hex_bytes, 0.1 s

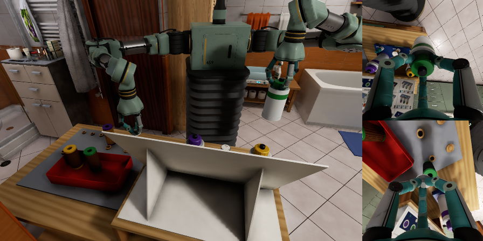R -194 438 599, 0 100 0, 96 0 27, 10, tips 0 -11 146, 12 7 146, -12 7 146. L 370 273 657, 0 100 1, 92 0 38, 38, tips 0 25 144, 22 -13 145, -26 -14 145. Base. Camera 626, -1 55 83, 100 2 0

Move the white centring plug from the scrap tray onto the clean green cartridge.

7FE8357FB800800800FFF800800800800800800800800800800800800800800800D6A800800800800800800800800800800800800
